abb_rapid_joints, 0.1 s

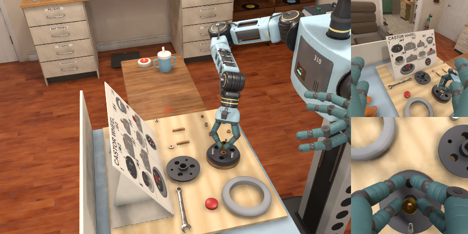R joints 72 39 -92 123 57 -59 119, 403 11 93, 26 45 -86, 86 -50 0, 4, tips 19 -12 129, 19 8 128, -19 17 130, -19 -17 131. L joints -4 48 72 134 -68 91 -90, 334 346 445, 78 -56 -28, -55 -83 11, 112, tips 19 66 131, 19 -66 131, -19 -66 131, -19 66 131. Torso joints 740. Base. Camera 721 883 942, -14 -78 -62, -98 21 -4
T_ROB_R: MoveAbsJ [72.3,39.3,-91.6,123.3,56.7,-58.8,119.3], vmax, fine, tool0;
T_ROB_R: g_MoveTo 3.9;
T_ROB_R: Set_thumb [18.7,-11.8,129.1];
T_ROB_R: Set_index [18.6,8.3,128.2];
T_ROB_R: Set_middle [-18.6,16.8,130.5];
T_ROB_R: Set_ring [-18.6,-16.5,130.9];
T_ROB_L: MoveAbsJ [-3.7,47.9,72.5,134.3,-67.8,90.6,-90.0], vmax, fine, tool0;
T_ROB_L: g_MoveTo 111.7;
T_ROB_L: Set_thumb [18.6,66.1,131.0];
T_ROB_L: Set_index [18.6,-66.1,131.0];
T_ROB_L: Set_middle [-18.6,-66.1,131.0];
T_ROB_L: Set_ring [-18.6,66.2,131.0];
Set_torso [740.4];
Set_base [0.0,0.0,0.0];

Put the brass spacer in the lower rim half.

T_ROB_R: MoveAbsJ [72.3,39.4,-91.6,123.3,56.8,-58.8,119.2], vmax, fine, tool0;
T_ROB_R: g_MoveTo 0.3;
T_ROB_R: Set_thumb [18.7,-9.1,128.0];
T_ROB_R: Set_index [18.6,4.2,126.1];
T_ROB_R: Set_middle [-18.6,4.7,125.9];
T_ROB_R: Set_ring [-18.6,-4.4,126.3];
Set_base [-0.1,0.1,0.0];
